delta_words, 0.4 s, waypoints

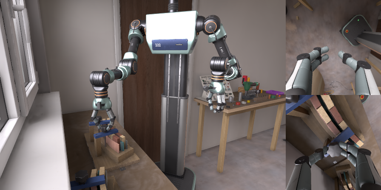R -191 360 799, 2 100 -2, 99 -2 -12, 27, tips 0 -22 144, 12 21 146, -12 24 147. L 374 303 886, 0 100 1, -33 -1 94, 23, tips 0 21 145, 12 -19 146, -12 -19 146. Base. Camera 1320, 0 25 97, 100 1 0

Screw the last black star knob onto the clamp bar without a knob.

R right 2 down 2 away 1 cw 51 close 15t500523490i500482493m500477492 L left 1 open 1t500501500i500500500m500500500
